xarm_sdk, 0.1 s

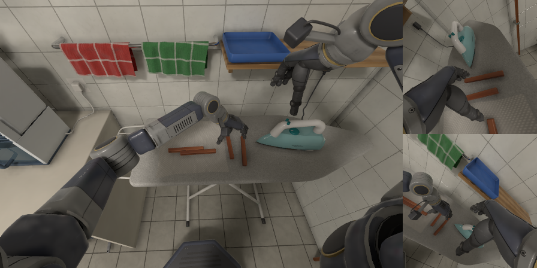R 433 -238 1244, 0 0 -100, 100 0 0, 96, tips 15 -12 123, 21 106 124, 4 106 125, -13 107 122, -28 104 102. L 522 -163 956, -1 0 -100, -23 97 0, 96, tips 15 12 123, 21 -106 124, 4 -107 125, -13 -107 122, -27 -101 104. Base. Camera 111 -7 1493, 64 -4 -77, -7 -100 0
right.set_servo_cartesian([433.3, -238.5, 1243.8, -179.9, -0.1, 90.0])
right.set_gripper_position(850)
right.move_thumb(15.0, -12.0, 123.1)
right.move_index(21.1, 105.6, 124.2)
right.move_middle(4.0, 106.3, 125.3)
right.move_ring(-12.5, 106.7, 121.6)
right.move_little(-28.1, 104.4, 102.2)
left.set_servo_cartesian([521.5, -162.6, 955.6, 179.9, -0.3, -166.5])
left.set_gripper_position(850)
left.move_thumb(14.6, 11.7, 122.8)
left.move_index(20.9, -105.7, 124.2)
left.move_middle(4.3, -106.8, 125.1)
left.move_ring(-12.9, -107.2, 121.5)
left.move_little(-27.2, -101.5, 103.7)
base.move(0.0, 0.0, 0.0)

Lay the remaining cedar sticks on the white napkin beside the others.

right.set_servo_cartesian([433.3, -238.4, 1243.8, -179.9, 0.0, 90.0])
right.move_thumb(14.9, -12.0, 123.1)
left.set_servo_cartesian([523.0, -177.8, 946.8, 179.9, 0.1, -174.5])
left.move_thumb(14.6, 11.8, 122.7)
left.move_index(20.8, -105.9, 124.1)
left.move_middle(4.4, -106.8, 124.7)
left.move_ring(-12.9, -107.2, 121.6)
left.move_little(-27.9, -104.2, 101.8)
base.move(-0.1, 0.2, 0.0)
